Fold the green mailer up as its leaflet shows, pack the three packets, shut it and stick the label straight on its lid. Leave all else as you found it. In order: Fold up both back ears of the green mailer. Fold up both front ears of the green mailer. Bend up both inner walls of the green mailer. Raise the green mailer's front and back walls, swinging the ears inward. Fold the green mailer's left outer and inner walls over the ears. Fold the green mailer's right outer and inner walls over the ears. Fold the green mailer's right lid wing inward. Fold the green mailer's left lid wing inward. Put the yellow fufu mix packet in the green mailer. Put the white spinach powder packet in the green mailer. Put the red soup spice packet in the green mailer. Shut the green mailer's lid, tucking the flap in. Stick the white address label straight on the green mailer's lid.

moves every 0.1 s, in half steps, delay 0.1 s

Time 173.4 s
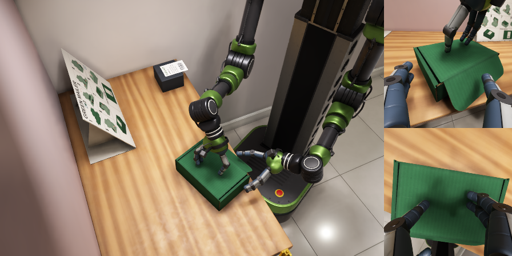C551 R510758416485597481416498555070t500456646i512544647m488542648e541720512 L541762413407536490489500599126t500575645i512426646m488426646e641727473

R491468485490488485500t500486500m500516499
R483480477487480478500m500513498 L498506501
R475486469482474473500m500507498
R470486463481472470500
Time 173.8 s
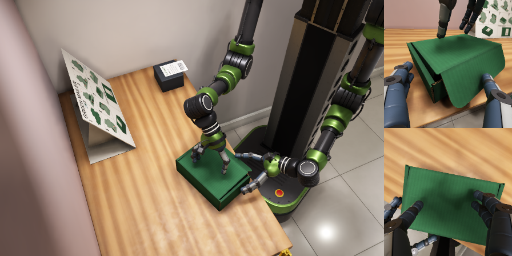C551 R510753415491597478414504552094t500443646i512556647m488553648e538719510 L540766414407536492491500600126t500575645i512426646m488426646e640727471

R469486461480470468500i500501500
R469486461480470466500
R471488461480468466500
R472500464481470470500
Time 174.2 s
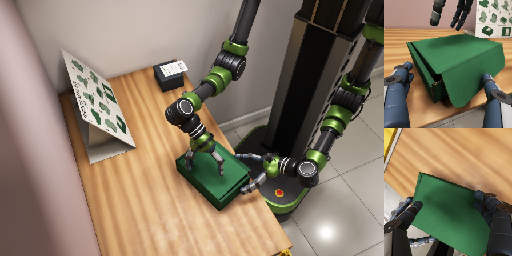C551 R505751408513594468410524535099t500441646i512558647m488558647e530714503 L539766414407536492491500600126t500575645i512426646m488426646e640727470

R477516469482476473500
R490538485488484482500
R500550500 Lt500499501
R507542506
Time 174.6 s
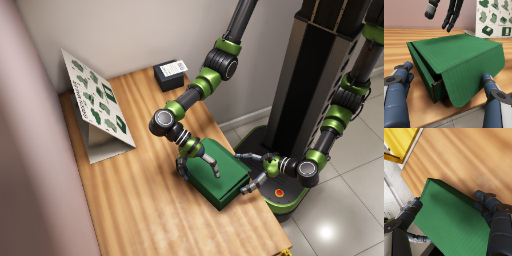C551 R502752402531587462411541520099t500441646i512558647m488558647e521706496 L539766414407536492491500600126t500575645i512426646m488426646e640727471

hold
R505510503
R503504503
hold
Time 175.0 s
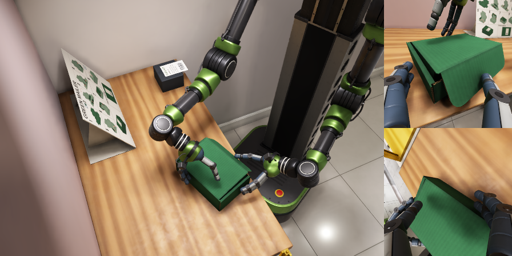C551 R502757403533586462411542518099t500441646i512558647m488558647e520706496 L540766414407536492491500600126t500575646i512426646m488426646e640727471

hold
hold
Lt500500499
L501498502
hold
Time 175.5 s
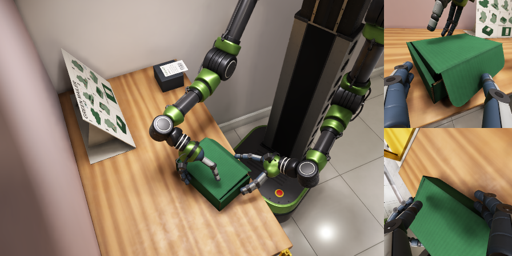C551 R502758403533586462411542518099t500441646i512558647m488558647e520706496 L539766414407536492491500600126t500575646i512426646m488426646e640727470

hold
R503500503 L499492498
R503502505 L492482492
L486470484
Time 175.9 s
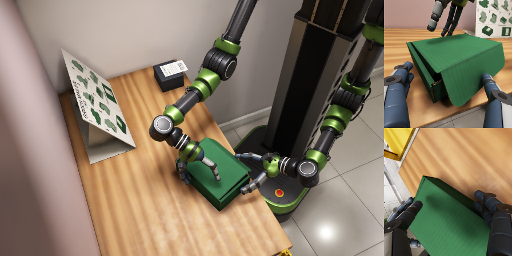C551 R502758403533586462411542518099t500441646i512558647m488558647e520706496 L539766414407536492491500600126t500575645i512426646m488426646e640727471

L480462480t500500501
R501500502 L478456480499502504500
L478452480498500508500t500499501
L477450479497500512500t500498501
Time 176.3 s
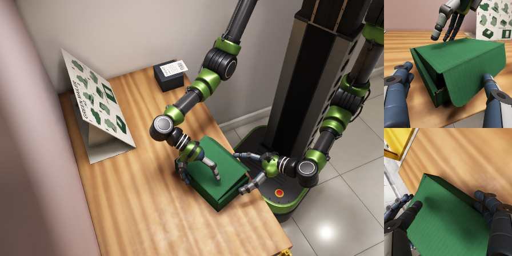C551 R503758403533586462411542518100t500441646i512558647m488558647e521706496 L537761411407536492492500600126t500577645i512426646m488426646e638726468

Rm500499500 L477454479499500512500t500497501
L475466479499500510500
L477476479500500508500t500496501
L481488485498498506500t500496502
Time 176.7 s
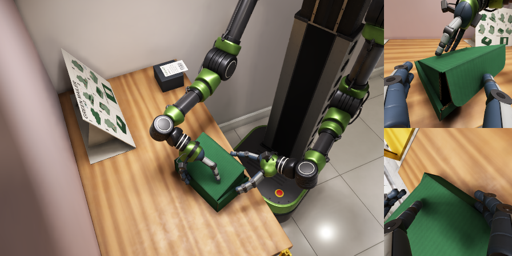C551 R503758403533586462411542518100t500441646i512558647m488560646e521706496 L533754408405530493493500600126t500577645i512426646m488426646e636726465

Rm500497500 Lt500496502
Lt500495502
Rm500497500 Lt500495502
Rm500496500 Lt500495502
